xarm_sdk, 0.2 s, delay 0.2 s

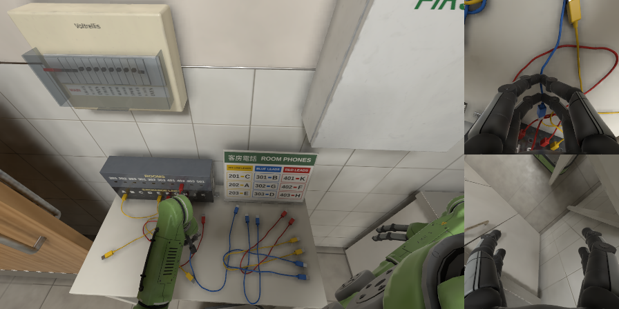R 242 -562 981, 0 0 -100, 77 64 0, 126, tips 18 -74 147, 18 74 147, -18 74 147, -18 -74 147. L 389 126 891, 8 4 -100, -40 92 0, 0, tips 18 2 147, 18 -7 148, -18 -5 147, -18 4 147. Base. Camera 109 -10 1651, 66 -7 -75, -11 -99 0
right.set_servo_cartesian([242.0, -561.6, 980.6, 179.8, 0.0, 129.8])
right.set_gripper_position(850)
right.move_thumb(18.4, -73.8, 146.7)
right.move_index(18.4, 73.7, 146.7)
right.move_middle(-18.4, 73.7, 146.7)
right.move_ring(-18.4, -73.7, 146.7)
left.set_servo_cartesian([389.2, 125.9, 890.6, 179.8, 5.1, -156.3])
left.set_gripper_position(0)
left.move_thumb(18.1, 1.8, 147.0)
left.move_index(18.4, -7.2, 148.1)
left.move_middle(-18.4, -4.9, 147.1)
left.move_ring(-18.4, 4.5, 147.0)
base.move(0.0, 0.0, 0.0)

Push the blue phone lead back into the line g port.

right.set_servo_cartesian([242.6, -561.6, 980.4, 179.8, 0.0, 129.8])
left.set_servo_cartesian([380.7, 127.4, 860.8, 179.9, -2.8, -168.0])
left.set_gripper_position(3)
left.move_thumb(18.4, -30.2, 123.5)
left.move_index(18.4, 36.8, 112.0)
left.move_middle(-18.4, 38.8, 111.9)
left.move_ring(-18.4, -39.1, 111.8)
base.move(-0.1, 0.0, 0.0)
